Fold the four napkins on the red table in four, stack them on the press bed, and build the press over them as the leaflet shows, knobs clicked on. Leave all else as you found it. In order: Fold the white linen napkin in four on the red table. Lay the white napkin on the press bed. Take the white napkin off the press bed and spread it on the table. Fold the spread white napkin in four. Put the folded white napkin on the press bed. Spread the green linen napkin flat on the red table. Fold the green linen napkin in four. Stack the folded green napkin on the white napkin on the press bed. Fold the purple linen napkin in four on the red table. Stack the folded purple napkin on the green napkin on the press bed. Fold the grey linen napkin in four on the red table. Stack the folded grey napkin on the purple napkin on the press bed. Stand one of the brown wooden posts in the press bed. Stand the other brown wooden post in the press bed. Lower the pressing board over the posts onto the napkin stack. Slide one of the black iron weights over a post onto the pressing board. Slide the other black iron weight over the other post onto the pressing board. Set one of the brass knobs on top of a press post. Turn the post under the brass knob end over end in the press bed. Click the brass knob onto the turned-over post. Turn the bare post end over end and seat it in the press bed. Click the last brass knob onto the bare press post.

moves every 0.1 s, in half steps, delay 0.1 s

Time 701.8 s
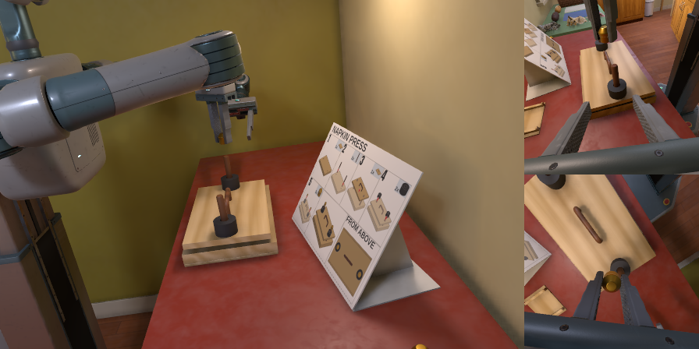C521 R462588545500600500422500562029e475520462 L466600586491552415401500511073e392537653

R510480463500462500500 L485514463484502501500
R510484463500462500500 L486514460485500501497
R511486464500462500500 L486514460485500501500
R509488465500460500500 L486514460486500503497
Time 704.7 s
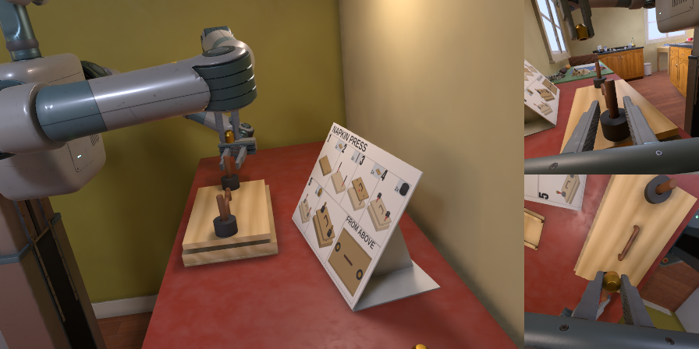C521 R468582528494599516406500466029e481527433 L460613557486511402401500514041e397567647

L494502464e499528490
L495500472e499524492
L496500482
hold
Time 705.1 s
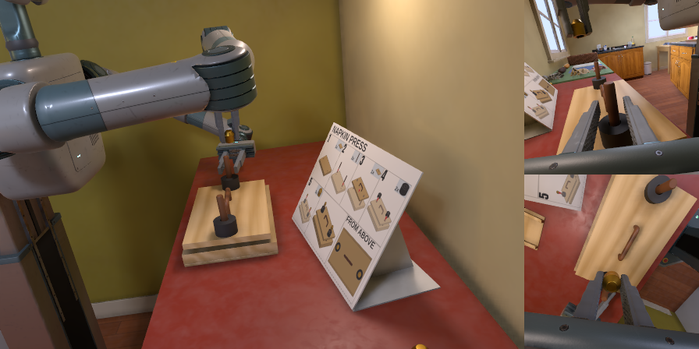C521 R468582528494599516406500466029e481527433 L459613551486511402401500514041e396570646

hold
hold
L497498497499500498460
hold
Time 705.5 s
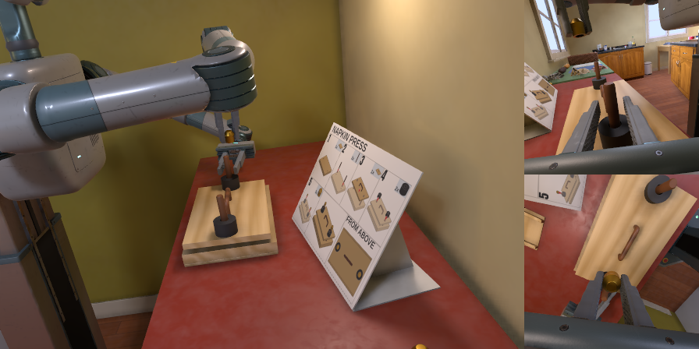C521 R468582528494599516406500466029e481527433 L459614551486511402401500514035e396570646

hold
L499498498500500500500
hold
hold
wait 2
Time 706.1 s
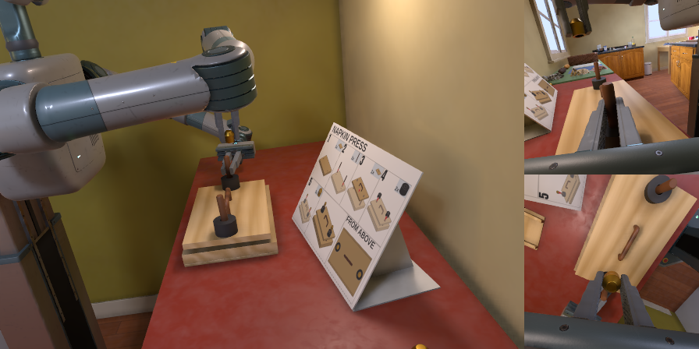C521 R468582528494599516406500466029e481527433 L459614551486511402401500514016e396571645

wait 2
L499504498
L499508498
L499514498
R499498498 L499518498
L499520498
L499522496
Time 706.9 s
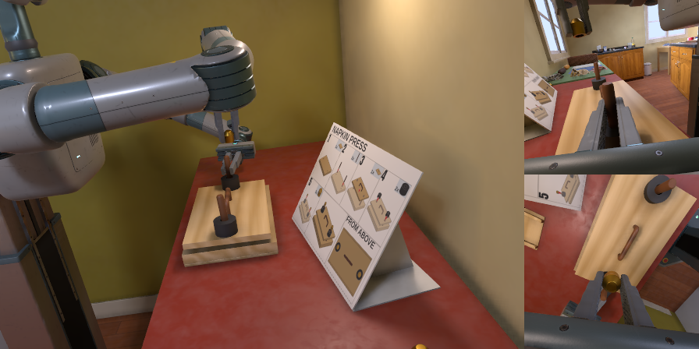C521 R468582528494599516406500466029e481527433 L459614551486510402401500514016e397571645

L499524496
hold
hold
hold
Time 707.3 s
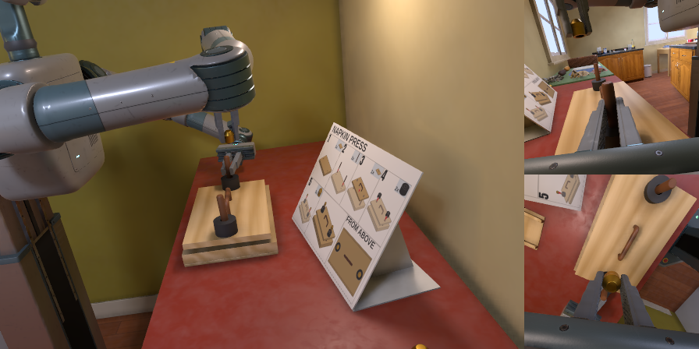C521 R468582528494599516406500466029e481527433 L459614551486508401401500514016e397572645

hold
hold
hold
L500524500
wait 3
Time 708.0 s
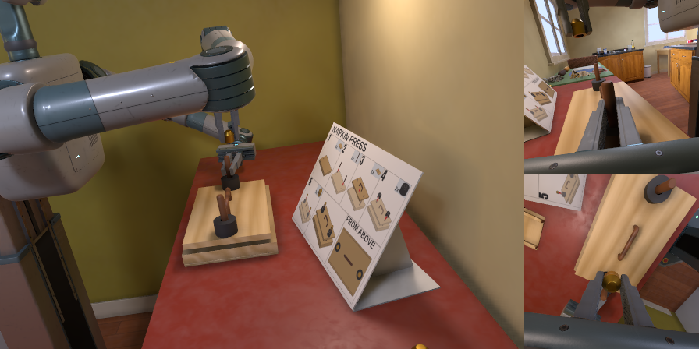C521 R468582528494599516406500466029e481527433 L459614550486508401401500515016e397573644

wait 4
L497524499
hold
hold
L500504500502500499500
L498508501504500499500
L498504501506500498500e491508499
L496500499
